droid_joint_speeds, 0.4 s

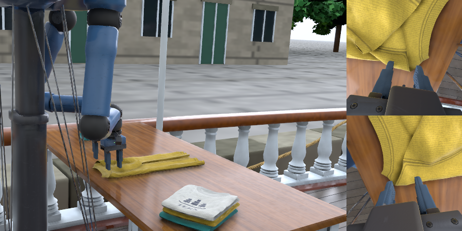R joints -54 -25 119 -3 -91 -35, 208 -54 51, 6 0 -100, 100 0 6, 40. L joints -43 -29 121 -2 -90 -48, 218 98 52, 5 0 -100, -100 0 -5, 40. Torso joints 771. Base. Camera -525 -1586 612, 54 82 -20, 84 -54 6

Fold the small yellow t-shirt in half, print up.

[0.00, 0.02, -0.10, 0.00, 0.06, 0.00, 0.58, -0.02, 0.01, -0.11, 0.00, 0.10, 0.02, 0.57, 0.000, 0.000, 0.000, 0.000]
